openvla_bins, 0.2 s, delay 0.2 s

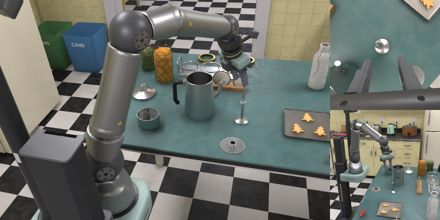R 264 -107 1138, 35 64 68, 48 50 -72, 40. Camera 820, -7 -80 -59

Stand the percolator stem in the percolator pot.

128 128 130 128 125 127 93
